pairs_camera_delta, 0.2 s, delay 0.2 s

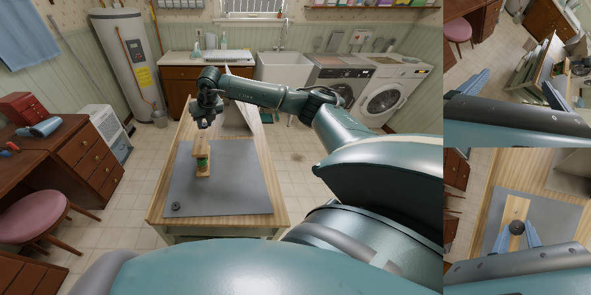R -68 -92 626, -16 46 87, 88 -34 34, 31. L -523 182 137, 0 -7 100, 89 -46 -3, 110. Base. Head -32 44. Camera 573, 0 -72 -70

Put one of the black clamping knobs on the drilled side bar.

R: position x=-3 y=-2 z=+5 rotation rx=+0.0 ry=-0.1 rz=+0.0 grip=-10 | L: position x=+0 y=+0 z=+0 | base forward=+0 left=+0 turn_left=+0.0 | head pan=+0.1 tilt=+0.0
